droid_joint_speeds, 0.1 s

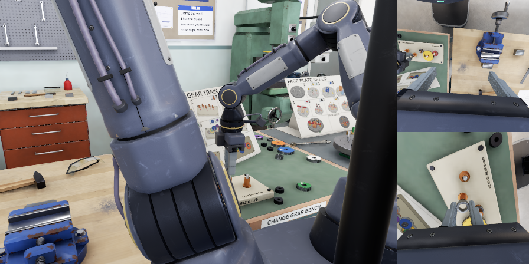R joints 6 44 22 97 -45 55 -33, 486 -137 81, 0 0 -100, -97 26 0, 25. L joints -21 9 1 78 -19 100 20, 402 193 417, 0 0 -100, 0 100 0, 110. Torso joints 577. Base. Camera -228 328 449, 86 -43 -29, -45 -90 1

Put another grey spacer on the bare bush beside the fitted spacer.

[-0.01, 0.08, -0.05, 0.01, -0.05, -0.08, 0.04, 1.00, 0.00, 0.00, 0.00, 0.00, 0.00, 0.00, 0.00, 0.00, 0.000, 0.000, 0.000, 0.00]
